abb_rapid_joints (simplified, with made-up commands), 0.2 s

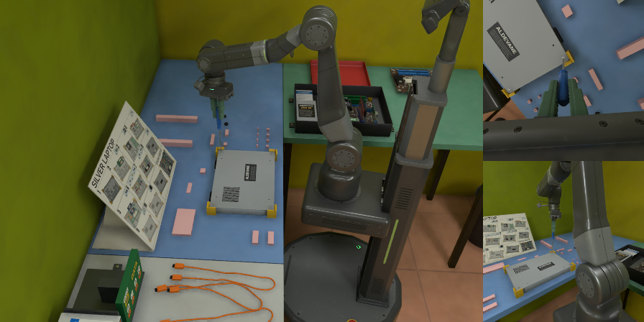R joints -1 24 81 7 80 106, 504 -27 175, -9 12 -99, 96 -26 -12, 13. Torso joints 373. Base. Camera 95 1314 1151, 18 -74 -65, -97 -24 0
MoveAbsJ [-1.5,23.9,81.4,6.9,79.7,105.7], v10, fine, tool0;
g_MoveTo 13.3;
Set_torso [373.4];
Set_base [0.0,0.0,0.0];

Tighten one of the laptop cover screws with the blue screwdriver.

MoveAbsJ [-1.5,24.2,81.0,6.8,79.8,79.0], v10, fine, tool0;
g_MoveTo 4.5;
Set_base [-0.2,0.1,0.0];
